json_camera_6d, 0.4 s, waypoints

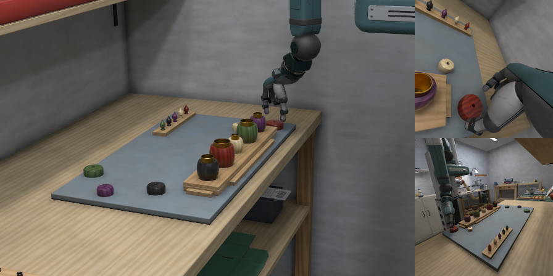R 187 -69 1927, 2 94 33, -48 -28 83, 42, tips 15 8 124, 15 86 125, 6 44 74. Base. Camera 623, -2 -95 -33
{"arm": {"position": [0.187, -0.069, 1.927], "rotation": [-0.875, 0.172, -0.452, -0.483, -0.279, 0.830], "gripper": 0.042, "thumb": [0.015, 0.008, 0.124], "index": [0.015, 0.086, 0.125], "middle": [0.006, 0.044, 0.074]}, "base": [0.000, 0.000, 0.000]}

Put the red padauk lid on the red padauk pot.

{"arm": {"position": [0.187, -0.054, 1.932], "rotation": [-0.874, 0.172, -0.454, -0.485, -0.279, 0.829], "gripper": 0.036, "thumb": [0.015, 0.014, 0.124], "index": [0.015, 0.082, 0.125], "middle": [0.006, 0.044, 0.073]}, "base": [0.000, 0.000, 0.001]}
